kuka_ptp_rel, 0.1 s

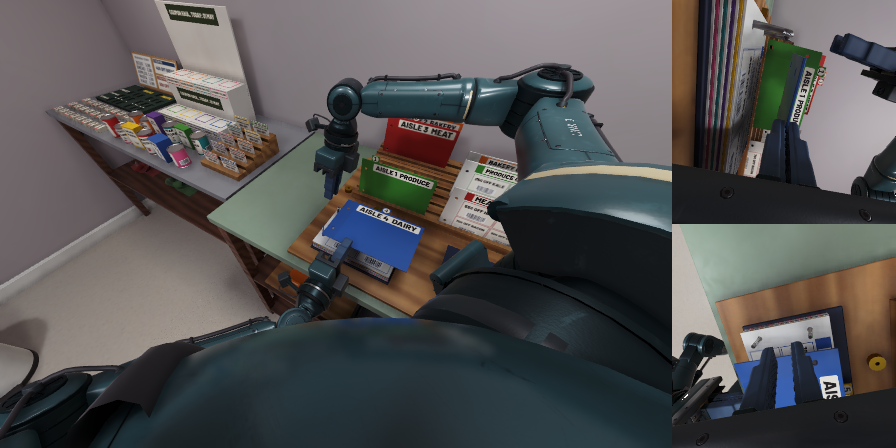R joints 94 64 -98 104 97 -78 16, 450 -286 143, 2 16 -99, 40 -90 -14, 16. L joints 51 4 -107 95 123 39 -160, 332 -246 86, 44 -90 0, 0 0 100, 2. Torso joints 389. Base. Head -35 49. Camera 93 -45 514, 54 -38 -75, -58 -81 0

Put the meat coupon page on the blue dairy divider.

R: PTP_REL {A1 0.36, A2 3.03, A3 0.42, A4 2.04, A5 -0.23, A6 -0.34, A7 -0.93}
L: PTP_REL {A1 0.29, A2 0.46, A3 0.29, A4 -0.38, A5 -0.59, A6 -0.73, A7 0.99}
L: GRIP(0.0)
